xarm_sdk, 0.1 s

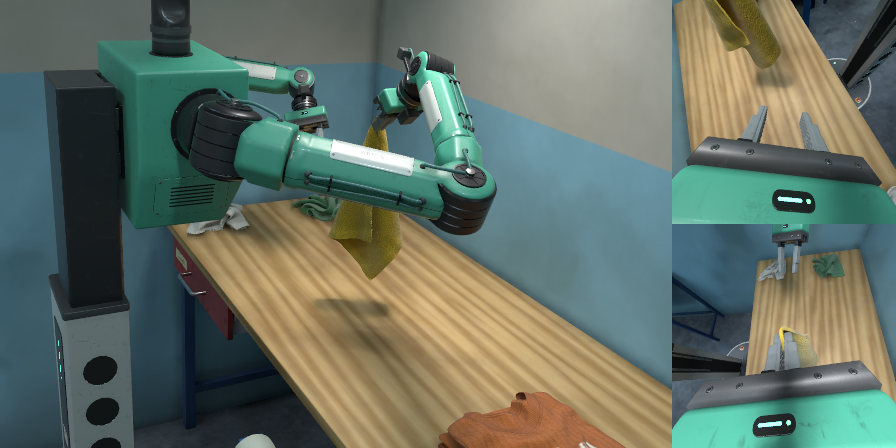R 523 0 1274, -10 72 -69, 99 13 0, 3. L 512 312 1117, -14 -67 -73, -84 47 -27, 49. Base. Camera -349 -1418 1696, 45 81 -37, 89 -46 6
right.set_servo_cartesian([522.9, 0.2, 1273.9, -179.7, -46.3, 97.5])
right.set_gripper_position(24)
left.set_servo_cartesian([512.3, 312.3, 1117.1, -160.0, -39.0, -132.0])
left.set_gripper_position(378)
base.move(0.0, 0.0, 0.0)

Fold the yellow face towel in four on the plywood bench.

right.set_servo_cartesian([523.0, -7.4, 1278.3, -179.4, -45.2, 95.8])
right.set_gripper_position(35)
left.set_servo_cartesian([514.3, 313.4, 1103.0, -159.9, -46.2, -127.0])
